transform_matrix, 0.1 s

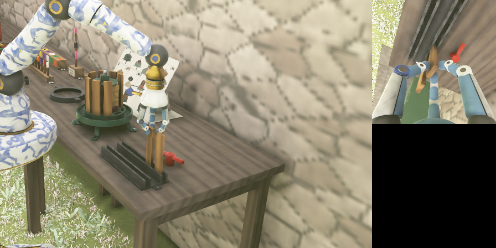R 414 -355 162, 0 1 -100, 100 0 0, 19, tips 0 -18 147, 15 9 147, -15 9 147. Base. Camera -359 -1486 764, 58 72 -39, 80 -60 8
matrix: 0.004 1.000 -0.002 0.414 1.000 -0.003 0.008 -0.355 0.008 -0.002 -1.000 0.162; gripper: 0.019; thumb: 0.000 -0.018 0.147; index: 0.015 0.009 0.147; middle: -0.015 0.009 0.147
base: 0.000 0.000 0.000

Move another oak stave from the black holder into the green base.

matrix: 0.004 1.000 -0.001 0.414 1.000 -0.004 0.006 -0.355 0.006 -0.001 -1.000 0.160; gripper: 0.000; thumb: 0.000 -0.004 0.140; index: -0.004 -0.002 0.135; middle: 0.004 -0.002 0.135
